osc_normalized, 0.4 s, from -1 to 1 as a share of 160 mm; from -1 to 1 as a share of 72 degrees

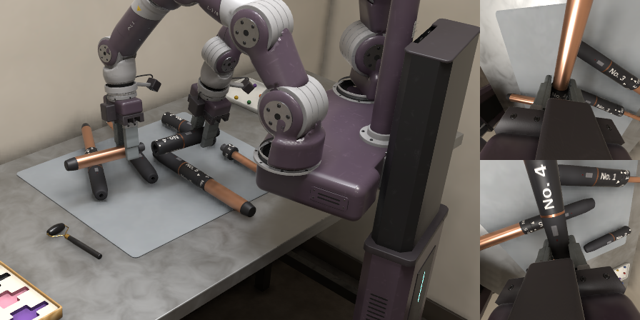R 355 14 959, 21 -10 -97, 90 -37 23, 34. L 444 177 960, -20 9 -98, 87 -44 -22, 34. Base. Camera -467 1422 1814, 40 -78 -49, -87 -49 7

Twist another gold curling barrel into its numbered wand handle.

[-0.159, 0.080, 0.028, -0.014, -0.028, -0.196, 0.49, -0.051, -0.084, 0.011, 0.010, 0.010, -0.150, 0.98, 0.000, 0.000, 0.000]
